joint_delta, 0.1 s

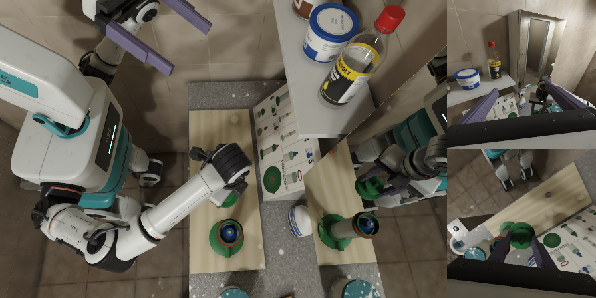R joints 128 18 -103 56 -59 109 -106, 518 -157 313, -1 1 -100, 57 82 0, 53. L joints 137 16 -47 76 75 -98 -129, 422 28 669, 85 -43 -32, -38 -90 19, 128. Torso joints 368. Base. Camera 497 -325 1048, 1 38 -93, 100 6 3

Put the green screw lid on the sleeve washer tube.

R508537473482483511341490 L500500500499500500499500 B500500500
